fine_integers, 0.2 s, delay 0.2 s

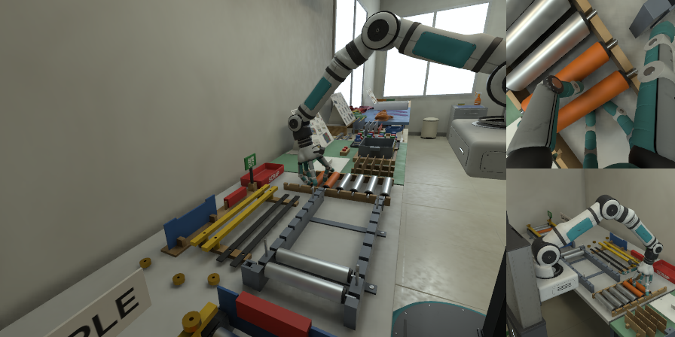R 579 -84 28, -34 9 -94, 94 -1 -34, 45, tips 0 -31 146, 111 -36 131, 18 24 146, -18 25 146, -109 -35 133. Base. Camera 294 873 421, 50 -81 -31, -86 -50 -8
57860,-8358,2792,-20236,-19665,2576,4506,0,-3085,14631,11066,-3567,13133,1811,2426,14625,-1783,2470,14627,-10918,-3531,13256,0,0,0

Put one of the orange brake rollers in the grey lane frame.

57867,-8347,2790,-20235,-19664,2578,3464,0,-2610,14630,11334,-3651,12856,1491,2102,14631,-1508,2125,14630,-11218,-3631,12956,-12,-14,-1
